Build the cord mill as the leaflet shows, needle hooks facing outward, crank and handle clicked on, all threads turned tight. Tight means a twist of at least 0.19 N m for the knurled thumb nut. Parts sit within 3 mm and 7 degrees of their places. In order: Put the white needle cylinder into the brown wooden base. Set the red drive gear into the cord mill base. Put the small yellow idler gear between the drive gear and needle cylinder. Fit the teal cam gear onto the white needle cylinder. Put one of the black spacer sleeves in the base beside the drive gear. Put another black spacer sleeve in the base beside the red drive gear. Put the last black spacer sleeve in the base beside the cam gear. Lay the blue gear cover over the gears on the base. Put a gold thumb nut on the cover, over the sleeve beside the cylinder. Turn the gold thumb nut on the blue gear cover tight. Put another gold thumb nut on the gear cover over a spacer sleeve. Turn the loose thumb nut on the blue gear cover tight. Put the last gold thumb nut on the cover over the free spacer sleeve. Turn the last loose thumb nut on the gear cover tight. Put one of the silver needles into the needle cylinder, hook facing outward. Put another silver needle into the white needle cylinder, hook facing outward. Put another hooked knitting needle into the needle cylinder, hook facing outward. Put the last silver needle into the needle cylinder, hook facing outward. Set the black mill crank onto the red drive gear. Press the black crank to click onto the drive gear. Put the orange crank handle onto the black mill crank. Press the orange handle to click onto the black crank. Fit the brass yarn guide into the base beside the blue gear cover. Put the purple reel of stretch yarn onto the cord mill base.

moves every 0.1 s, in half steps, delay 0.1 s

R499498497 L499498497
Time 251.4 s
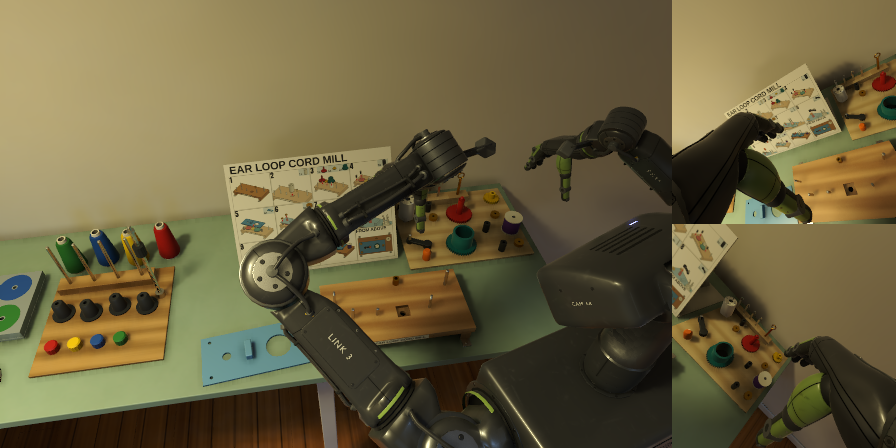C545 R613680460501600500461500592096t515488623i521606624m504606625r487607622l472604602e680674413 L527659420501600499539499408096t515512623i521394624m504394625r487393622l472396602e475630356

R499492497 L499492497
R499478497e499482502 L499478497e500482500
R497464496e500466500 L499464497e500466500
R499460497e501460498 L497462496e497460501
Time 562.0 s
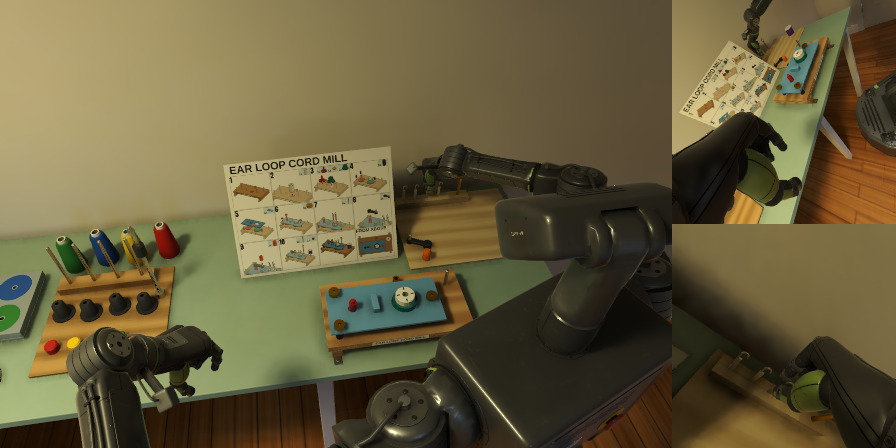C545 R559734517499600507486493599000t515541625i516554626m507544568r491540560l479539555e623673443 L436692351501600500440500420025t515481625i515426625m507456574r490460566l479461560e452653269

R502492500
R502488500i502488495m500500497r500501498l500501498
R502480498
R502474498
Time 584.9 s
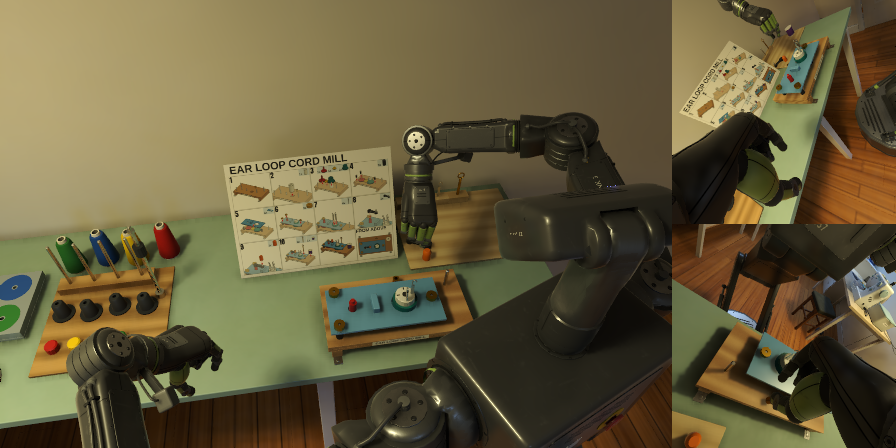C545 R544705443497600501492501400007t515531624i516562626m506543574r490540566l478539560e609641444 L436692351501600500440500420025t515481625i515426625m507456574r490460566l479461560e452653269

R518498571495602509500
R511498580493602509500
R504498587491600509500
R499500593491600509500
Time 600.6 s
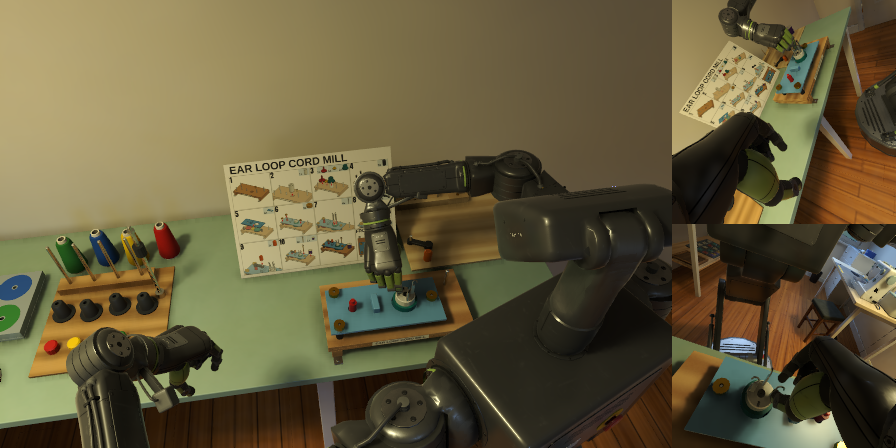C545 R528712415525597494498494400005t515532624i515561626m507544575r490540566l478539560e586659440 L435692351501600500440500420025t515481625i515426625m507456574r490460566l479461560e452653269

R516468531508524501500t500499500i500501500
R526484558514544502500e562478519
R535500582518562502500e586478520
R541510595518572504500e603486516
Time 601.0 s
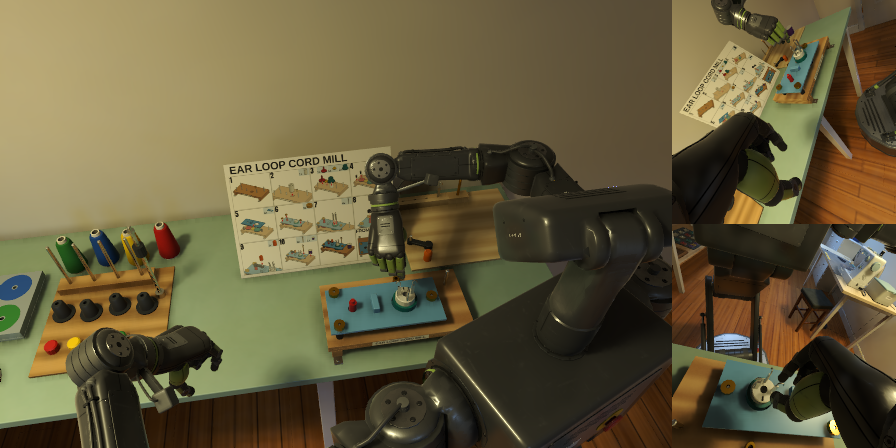C545 R530705422523597495481500402006t515532624i515562626m507544575r490540566l478539560e594655443 L435692351501600500440500420025t515481625i515426625m507456574r490460566l479461560e452653269

R543514597517574506500e602492510
R541510597519574507500e594490503
R541512595517576506500e587494498
R541512595515576506500e580494493
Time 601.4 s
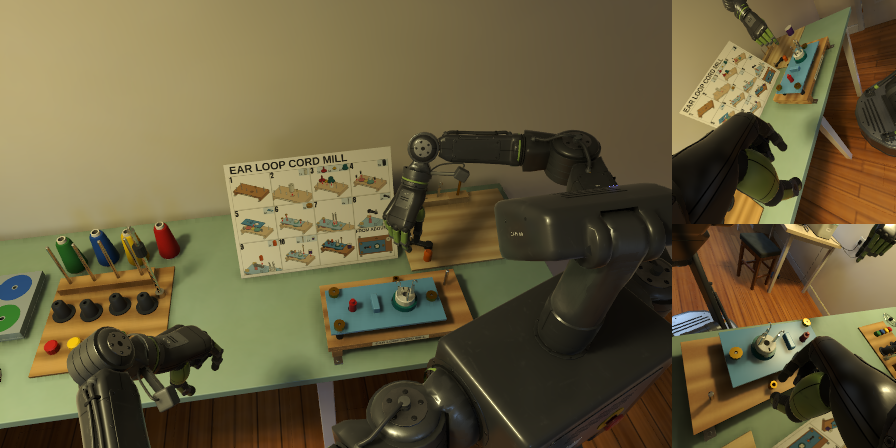C545 R539708443518598497432510427007t515532624i515562626m507544575r490540566l478539560e616652445 L436692351501600500439500420025t515481625i515426625m507456574r490460566l479461560e452653269

R541512597515574506500
R541512597515574506500
R541512597513576508500
R541514597513576510500e544492488
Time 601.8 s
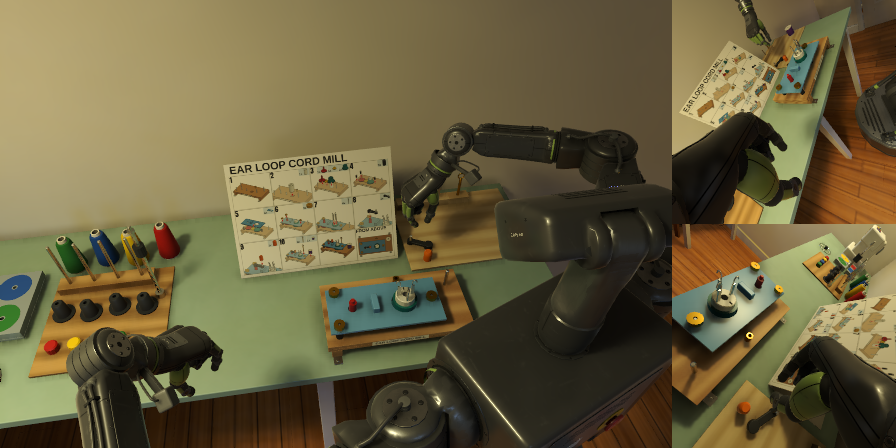C545 R547712464513599500404512476007t515532624i515562626m507544575r490540566l478539560e631651443 L436692351501600500440500420025t515481625i515426625m507456574r490460566l479461560e452653269

R541512595513576510500
R541512595511576510500
R541514595509576509500
R539514596509576509500
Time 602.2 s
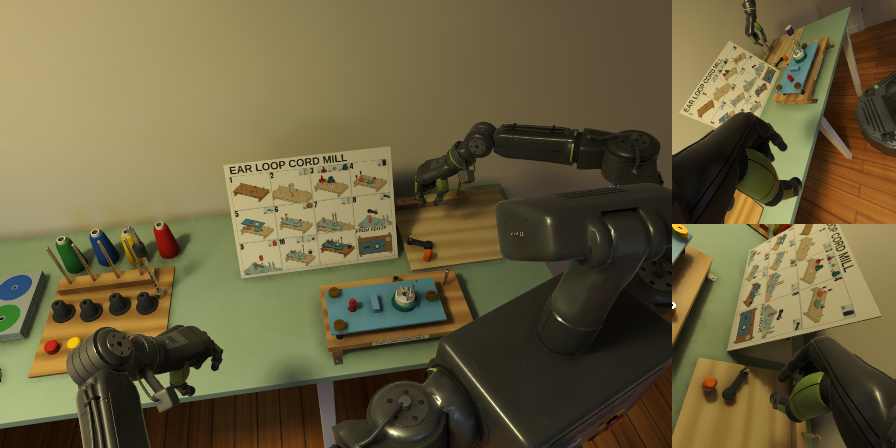C545 R555715485506600502406505534007t515532624i515562626m507544575r490540566l478539560e640650441 L436692351501600500440500420025t515481625i515426625m507456574r490460566l479461560e452653269

R539512596507576509500e485492504
R539514596507576511500
R539516594507574511500
R532524575505562509500
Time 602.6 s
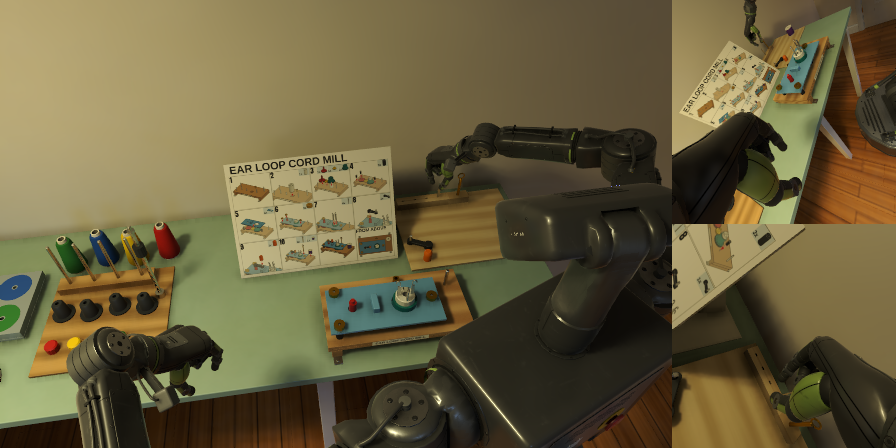C545 R563718506501600505439497579007t515532624i515562626m507544575r490540566l478539560e637649442 L436692351501600500440500420025t515481625i515426625m507456574r490460566l479461560e452653269

R523532552503544506500
R512526528502524502500
R505510511500510500500
hold
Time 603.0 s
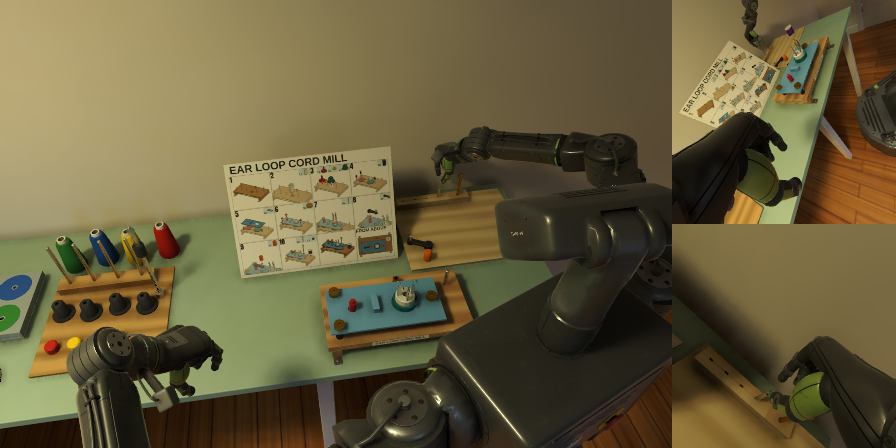C545 R568724518498600507469493595007t515532624i515562626m507544575r490540566l478539560e632653443 L436692351501600500440500420025t515481625i515426625m507456574r490460566l479461560e452653269

hold
hold
R502498498
R502502498
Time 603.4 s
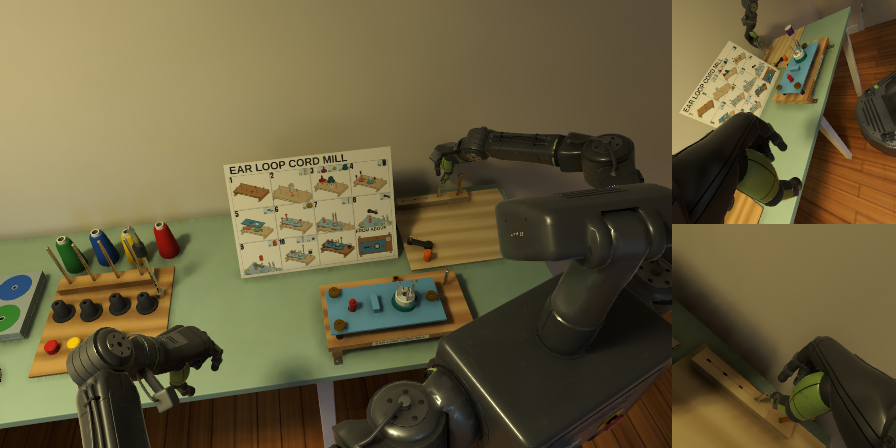C545 R568724519498600507470493595007t515532624i515562626m507544575r490540566l478539560e631654444 L436692351501600500440500420025t515481625i515426625m507456574r490460566l479461560e452653269

R503514494
R503528492
R503538494
R502538498t500505500i501494500e490514503
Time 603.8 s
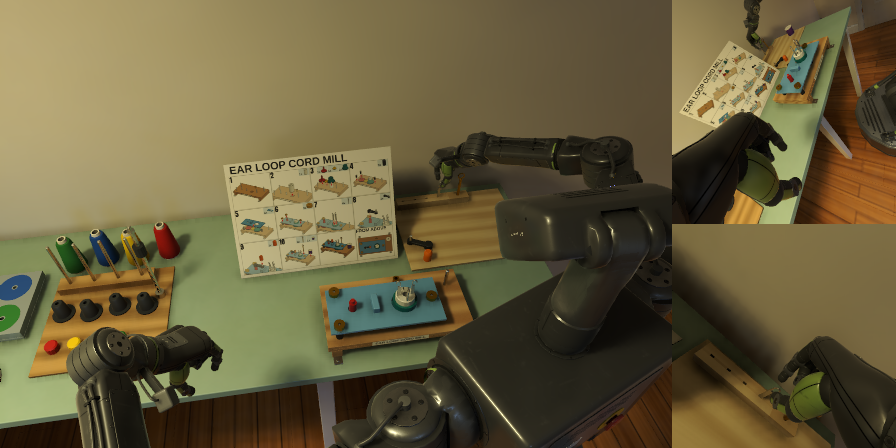C545 R568728518498600507470493595007t515532624i515562626m507544575r490540566l478539560e631655444 L436692351501600500440500420025t515481625i515426625m507456574r490460566l479461560e452653269

R502528500e492512501
R502518500t500505500i501494500e496510499
R502508498t500505500i501494500e498506500
Rt500504500i501494500e498496500
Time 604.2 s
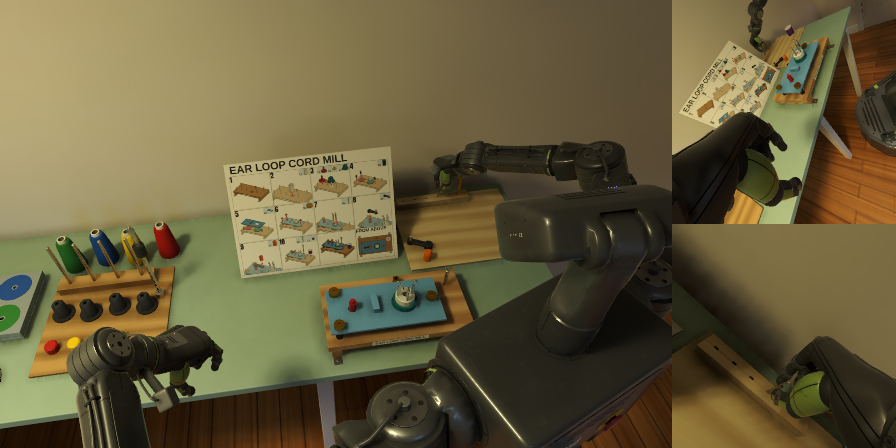C545 R568734518498600507470493595000t515536624i516556626m507544575r490540566l478539560e630658444 L436692351501600500439500420025t515481625i515426625m507456574r490460566l479461560e452654269

Rt499504500i500495499
Rt500502499
Rt501506498i501493498m500500498r500500499l501500499
Rt501511496i502490496m500500497r500500497l501500497
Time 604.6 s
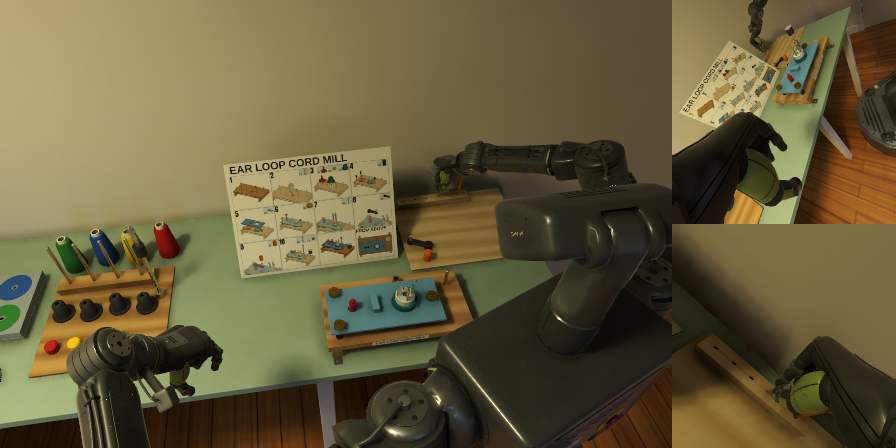C545 R568734518498600507470493595000t515538625i516553626m507544575r490540566l478539560e629658444 L436692351501600500440500420025t515481625i515426625m507456574r490460566l479461560e452653269

Rt501513495i502489495m500500497
Rt501513495i502488495m500500497r500500497
Rt501512496i502487495m500500497r500500497l501501497
Rm500500497
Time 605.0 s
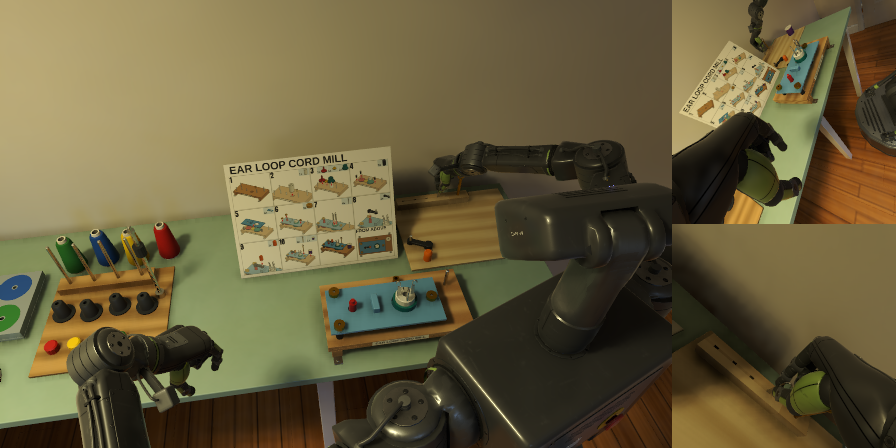C545 R568735518498600507470493595000t516540624i517553626m507544571r490540563l479539557e629658444 L436692351501600500440500420025t515481625i515426625m507456574r490460566l479461560e452653269

Rt500510497i502486495m500500497r500500497
Rm500500497r500500497l500500498
hold
Rt501511496m500500497r500501497l500500498
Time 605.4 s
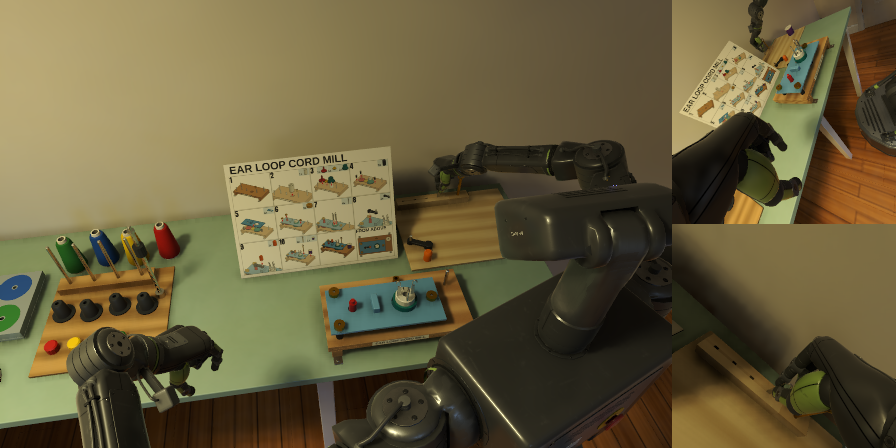C545 R568734518498600507470493595000t515540624i516553626m507544567r490540559l479540554e629658444 L436692351501600500440500420025t515481625i515426625m507456574r490460566l479461560e452653269

R502496498
R502490498m500500497l500501499
R502482498
R500474498m500501498r499501499l500501499
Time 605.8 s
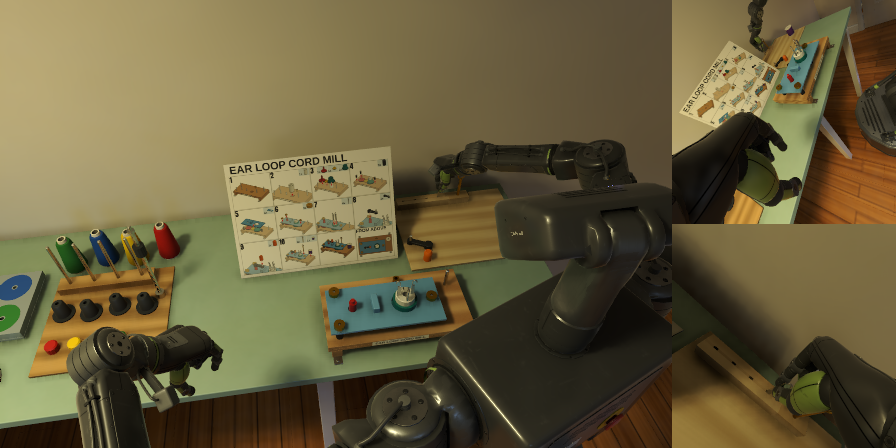C545 R568733518498600507470493595000t515540624i516553626m507544564r491541557l479540552e630657444 L436692351501600500440500420025t515481625i515426625m507456574r490460566l479461560e452653269

R502468498
R502462498500498502500
R498460488500494502500r500502499l500501499
R492462473500490500500
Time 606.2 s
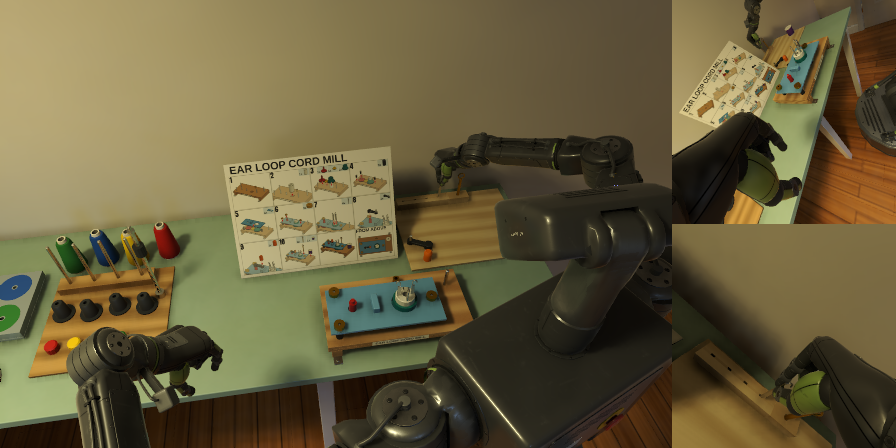C545 R568727518497600507469492595000t514540624i516552626m507545563r490542556l478541551e631655443 L436692351501600500440500420025t515481625i515426625m507456574r490460566l479461560e452653269

R481466447500480500500
R474470424498470500500
R470474409498466500500e532476488
R467476404498464500500
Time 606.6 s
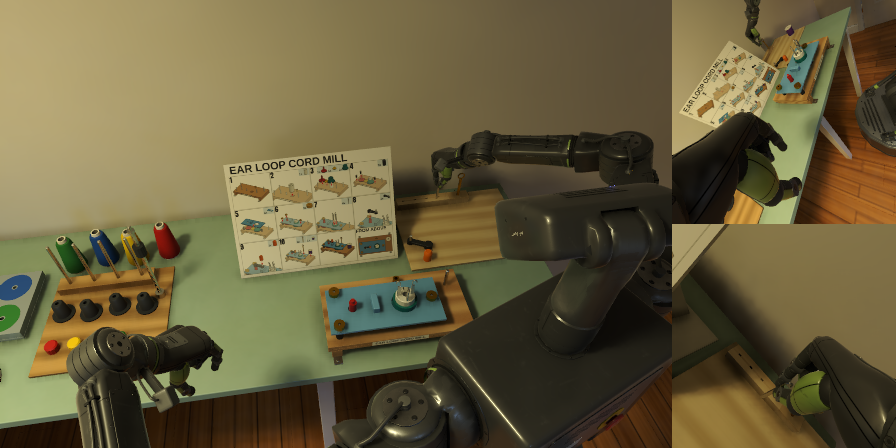C545 R563720505496600506453493588000t514540624i516552626m507545563r490543556l478542550e638651442 L436692351501600500440500420025t515481625i515426625m507456574r490460566l479461560e452653269

R465476402498464500500
R467478403496464499500
R467476404498462500500
R467476404498462500500
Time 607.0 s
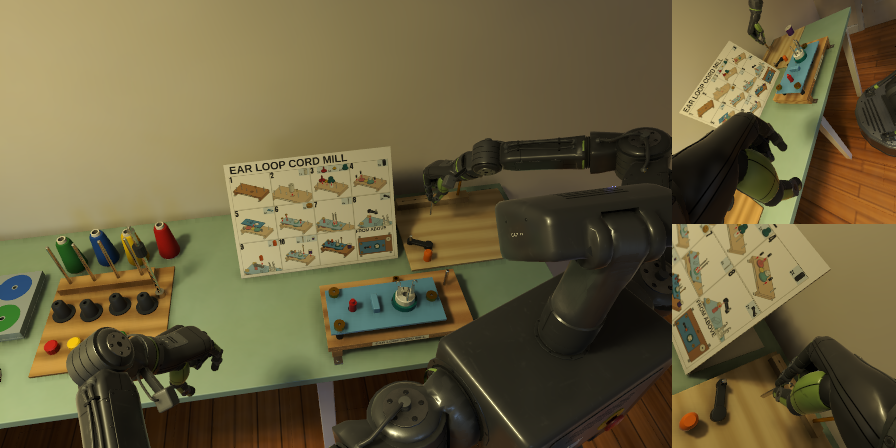C545 R556715484496600504431494573000t514540624i516552626m507545563r490543556l478542550e644647439 L436692351501600500439500420025t515481625i515426625m507456574r490460566l479461560e452653269

R467476404498464500500e503482496
R467478404498464502500
R467478404498464502500
R467478404498464502500
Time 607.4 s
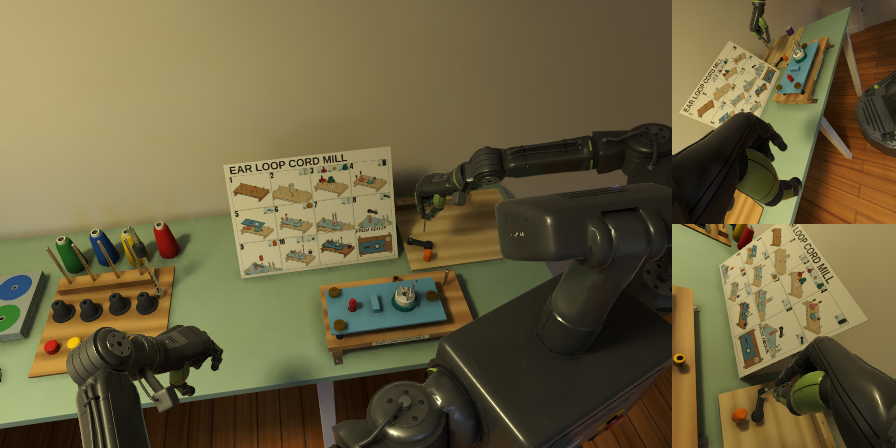C545 R548710463494600502414494551000t514540624i516552626m507545563r490543556l478542550e645644438 L436692351501600500440500420025t515481625i515426625m507456574r490460566l479461560e452653269

R467476404498464502500t503512496
R467476404498464502500e479482505
R467476404500464502500e471480506
R467478404500462502500e467484507
